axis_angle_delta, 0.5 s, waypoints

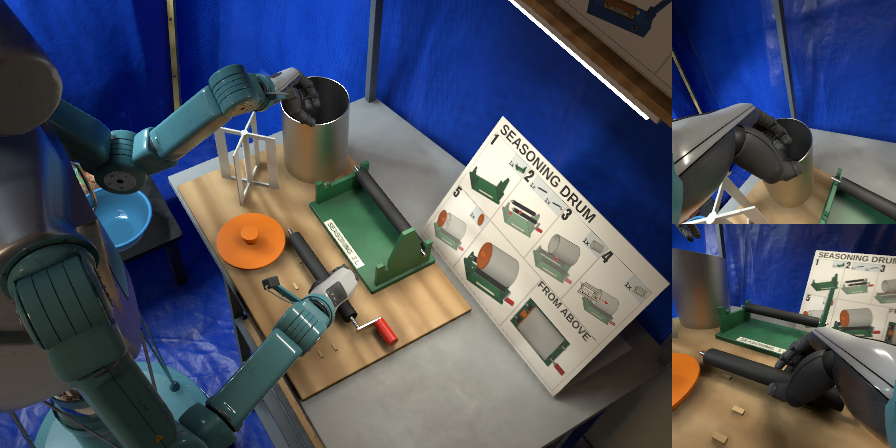R 479 -153 40, 12 59 -80, 99 0 15, 21, tips 15 28 124, 22 63 125, 4 64 125. L 584 95 229, 47 -26 -85, -57 -82 -7, 30, tips 15 -24 125, 21 -69 125, 4 -69 125. Base. Camera 101 -798 1234, 31 51 -80, 86 -50 1

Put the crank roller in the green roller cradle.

right position: 2.8 3.8 7.2; rotation: 0.30 -0.90 0.30 5.6; gripper: 0.6; thumb: 0.3 3.0 -1.2; index: -0.2 -1.8 -0.7; middle: 0.1 -1.1 -0.4
left position: 0.0 0.0 0.0; thumb: 0.0 0.0 0.0; index: 0.0 0.0 0.0; middle: 0.0 0.1 0.0
base: 0.0 0.0 0.0
